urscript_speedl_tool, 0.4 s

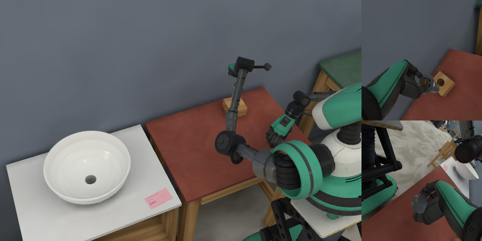R 507 1380 1138, 0 100 1, -71 1 -70, 52, tips 15 13 124, 21 80 125, 4 80 125, -13 73 122, -27 75 109. L 329 1248 1376, 1 100 1, 1 1 -100, 5, tips 15 -33 124, 16 -61 125, 6 -45 63, -10 -43 56, -22 -42 51. Base. Camera 1470, 4 74 67, 100 -5 0

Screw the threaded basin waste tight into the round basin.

speedl(in_tool([-0.002, 0.003, -0.064, -0.02, -0.01, 0.00]), a=5) # right
rq_move(156) # right
set_thumb([0.000, 0.000, 0.000]) # right
set_index([0.000, 0.000, 0.000]) # right
set_middle([0.000, 0.000, 0.000]) # right
set_ring([0.000, 0.000, 0.000]) # right
set_little([0.000, 0.000, 0.000]) # right
speedl(in_tool([-0.040, 0.081, -0.090, 0.00, 0.00, -0.63]), a=5) # left
rq_move(255) # left
set_thumb([0.000, 0.000, 0.000]) # left
set_index([0.000, 0.000, 0.000]) # left
set_middle([0.000, 0.000, 0.000]) # left
set_ring([0.000, 0.000, 0.000]) # left
set_little([0.000, 0.000, 0.000]) # left
set_base([0.000, 0.000, 0.000])
